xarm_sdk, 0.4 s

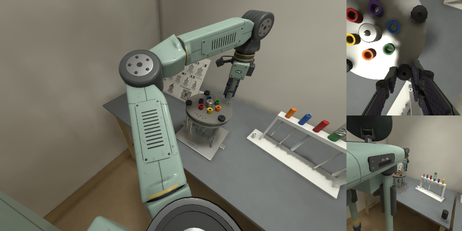R 745 -24 1029, 0 0 -100, 100 -4 0, 25. Base. Head 22 45. Camera 232 30 1352, 66 26 -70, 37 -93 0
arm.set_servo_cartesian([744.6, -23.7, 1028.9, -179.8, -0.1, 87.6])
arm.set_gripper_position(175)
base.move(0.0, 0.0, 0.0)
head.move(21.7, 44.6)

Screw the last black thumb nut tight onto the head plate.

arm.set_servo_cartesian([743.7, -23.9, 1026.2, -179.9, -0.2, 87.4])
arm.set_gripper_position(108)
